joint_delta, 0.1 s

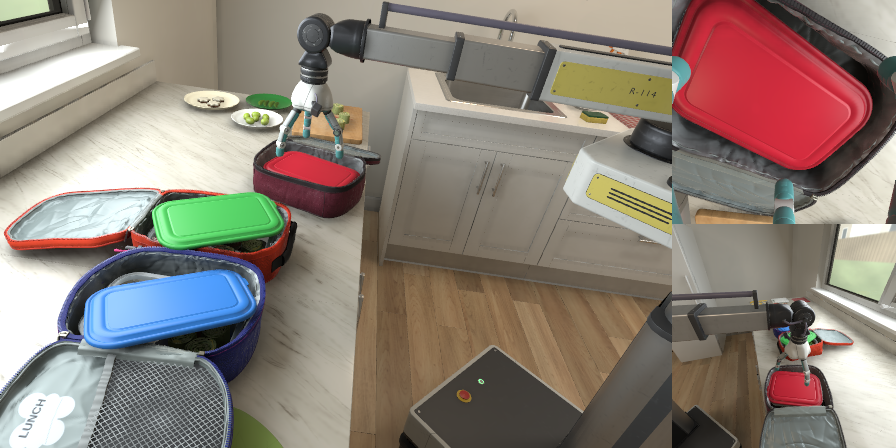R joints -38 142 154 0 -91 11, 625 452 138, -2 -1 -100, 89 46 -2, 139, tips 0 -77 147, 67 39 147, -67 39 147. Torso joints 804. Camera -130 1070 554, 60 -59 -54, -64 -76 12

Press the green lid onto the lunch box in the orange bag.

R461509509500484444503t500490497i509505497m491505497
